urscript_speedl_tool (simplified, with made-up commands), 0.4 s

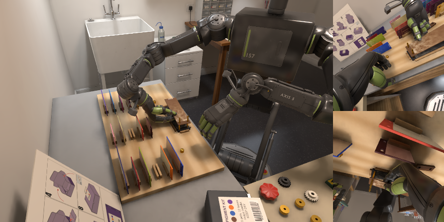R 30 553 728, 98 17 6, -17 97 16, 0, tips 14 39 124, 23 52 125, 7 54 126, -10 42 56, -22 41 51. L 162 529 615, -6 99 13, 91 0 41, 35, tips 15 -22 125, 21 -71 125, 4 -72 126, -12 -73 122, -27 -75 109. Base. Camera 618, 0 59 81, 100 0 0

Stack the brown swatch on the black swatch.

right: speedl(in_tool([0.000, 0.000, 0.000, 0.00, 0.00, 0.00]), a=5)
right: rq_move(215)
right: set_thumb([-0.002, -0.020, 0.001])
right: set_index([0.000, 0.024, 0.001])
right: set_middle([0.000, 0.025, -0.001])
right: set_ring([0.000, -0.008, 0.008])
right: set_little([0.002, -0.005, 0.013])
left: speedl(in_tool([0.000, 0.000, 0.000, 0.00, 0.00, 0.00]), a=5)
left: rq_move(162)
left: set_thumb([0.000, 0.000, 0.000])
left: set_index([0.000, 0.000, 0.000])
left: set_middle([0.000, 0.000, 0.000])
left: set_ring([0.000, 0.000, 0.000])
left: set_little([0.000, 0.000, 0.000])
set_base([0.000, 0.000, 0.000])
